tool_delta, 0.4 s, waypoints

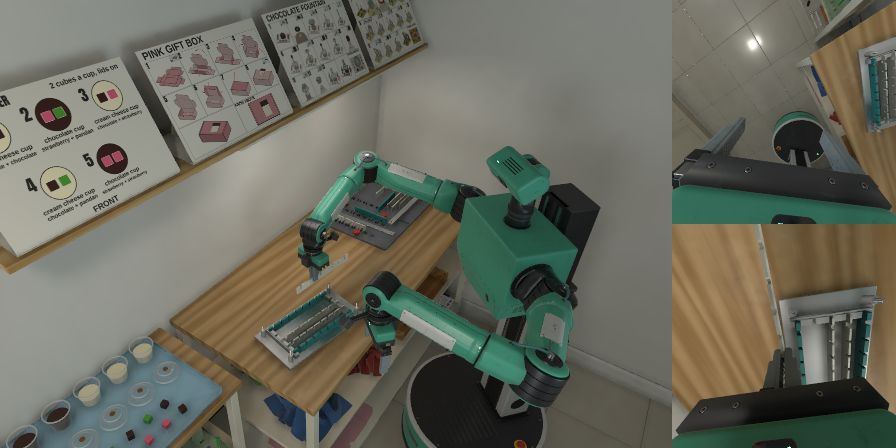R -52 1216 1345, 2 100 1, 72 -1 -69, 3. L 124 1010 844, 0 100 0, -25 0 97, 110. Base. Camera 1329, 1 59 81, 100 -2 0

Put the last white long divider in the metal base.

R350557503501499503497 L500499500500500500500 B500500500
